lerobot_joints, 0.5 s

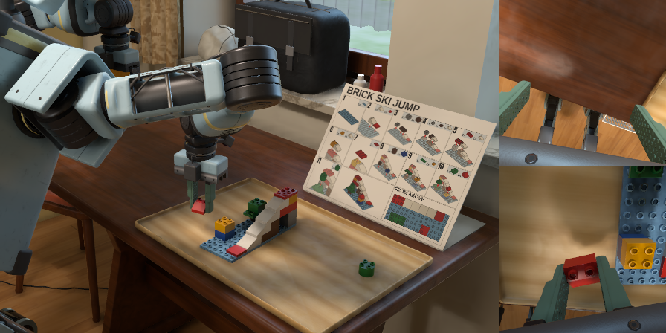R joints -24 118 31 135 84 -60 58, 358 -304 72, 1 1 -100, 16 -99 0, 31. L joints 130 19 -84 106 102 -96 87, 431 31 245, 0 0 -100, 0 -100 0, 110. Torso joints 374. Base. Camera -590 -1145 711, 74 55 -39, 60 -80 2
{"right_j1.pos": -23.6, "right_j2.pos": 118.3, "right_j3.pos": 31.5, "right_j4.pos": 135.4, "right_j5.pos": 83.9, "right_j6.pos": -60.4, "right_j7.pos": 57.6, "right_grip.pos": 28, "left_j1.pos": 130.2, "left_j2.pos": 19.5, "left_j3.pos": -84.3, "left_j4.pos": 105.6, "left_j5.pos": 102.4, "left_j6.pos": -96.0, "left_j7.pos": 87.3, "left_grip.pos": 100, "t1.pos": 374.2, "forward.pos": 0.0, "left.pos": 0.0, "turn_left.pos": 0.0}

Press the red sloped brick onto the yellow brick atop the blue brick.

{"right_j1.pos": -16.3, "right_j2.pos": 106.1, "right_j3.pos": 26.9, "right_j4.pos": 130.4, "right_j5.pos": 85.8, "right_j6.pos": -67.7, "right_j7.pos": 54.3, "right_grip.pos": 0, "left_j1.pos": 130.4, "left_j2.pos": 19.5, "left_j3.pos": -84.2, "left_j4.pos": 105.5, "left_j5.pos": 102.5, "left_j6.pos": -96.2, "left_j7.pos": 87.3, "left_grip.pos": 100, "t1.pos": 373.5, "forward.pos": 0.0, "left.pos": 0.0, "turn_left.pos": 0.0}
